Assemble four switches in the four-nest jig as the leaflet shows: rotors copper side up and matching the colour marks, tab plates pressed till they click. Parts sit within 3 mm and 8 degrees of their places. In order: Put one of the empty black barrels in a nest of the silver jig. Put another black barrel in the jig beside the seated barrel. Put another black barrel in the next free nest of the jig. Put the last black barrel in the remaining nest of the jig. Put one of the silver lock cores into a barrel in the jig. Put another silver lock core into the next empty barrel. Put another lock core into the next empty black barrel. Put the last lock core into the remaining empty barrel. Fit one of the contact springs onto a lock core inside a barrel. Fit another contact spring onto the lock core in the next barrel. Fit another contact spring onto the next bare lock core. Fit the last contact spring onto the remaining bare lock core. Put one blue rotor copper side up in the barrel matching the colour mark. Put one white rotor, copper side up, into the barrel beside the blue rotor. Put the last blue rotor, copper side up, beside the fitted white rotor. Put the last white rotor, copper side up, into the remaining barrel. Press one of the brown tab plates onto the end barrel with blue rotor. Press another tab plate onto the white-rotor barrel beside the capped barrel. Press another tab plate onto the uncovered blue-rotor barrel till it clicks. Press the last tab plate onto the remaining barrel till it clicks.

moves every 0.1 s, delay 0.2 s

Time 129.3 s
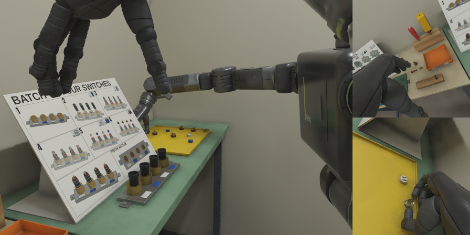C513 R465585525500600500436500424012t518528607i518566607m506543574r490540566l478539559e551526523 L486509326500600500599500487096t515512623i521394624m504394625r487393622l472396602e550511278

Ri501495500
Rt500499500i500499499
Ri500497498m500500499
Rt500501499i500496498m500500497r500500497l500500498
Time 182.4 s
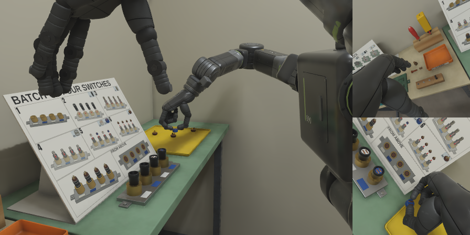C513 R501564471500600500400500498005t517532607i518560608m507544566r490542558l478541553e570502534 L486509326500600500599500487096t515512623i521394624m504394625r487393622l472396602e549512278

R488499465500520500500m500501498e452484463
R488499465500520500500e453488457
R488499465500520501500e457489455
R488499464500520501500
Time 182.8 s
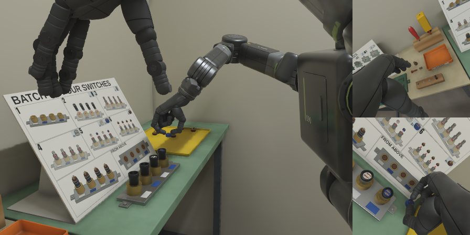C513 R495564458500600500403500525005t517532607i518560608m507545563r490543556l478542551e551496519 L486509326500600500599500487096t515512623i521394624m504394625r487393622l472396602e549512278

R488500462499520500500
R487500460499520500500t500503498i501495498
R486501458500520500500
R486503458500518500500e474502444
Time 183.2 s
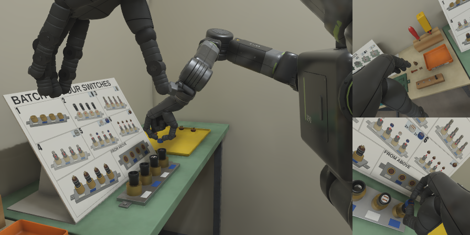C513 R490564443500600500414500550006t517532607i518560608m507545563r490543556l478542551e536494500 L486509326500600500599500487096t515512623i521394624m504394625r487393622l472396602e549511278

R487505461500515500500i501494497
R490506470500511501500
R493508479500507501500
R497507489
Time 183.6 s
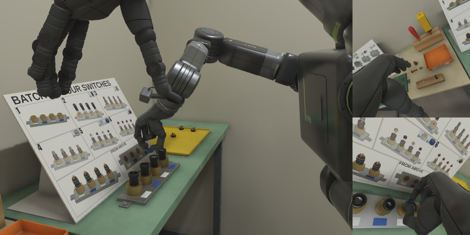C513 R484566427500600500427500569006t517532607i518560608m507545563r490543556l478542551e527496480 L486509326500600500599500487096t515512623i521394624m504394625r487393622l472396602e549511278

R499504497t500502498i501496498
Rt500501499i501497499m500499502r500499501l501499502
Rm500499503r500499503
Ri500497498m500499504l501499503
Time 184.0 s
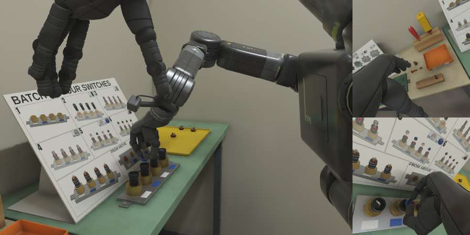C513 R482568422499600500431499572006t517532607i518560608m507545563r490543556l478542551e525498476 L486509326500600500599500487096t515512623i521394624m504394625r487393622l472396602e549511278

hold
hold
hold
R502499502
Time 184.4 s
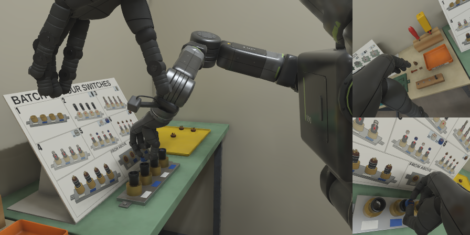C513 R482568422499600500431499572005t517532607i518560608m507544567r490542559l479541554e525498476 L486509326500600500599500487096t515512623i521394624m504394625r487393622l472396602e549511278

Rm500500501r500499501
hold
hold
hold
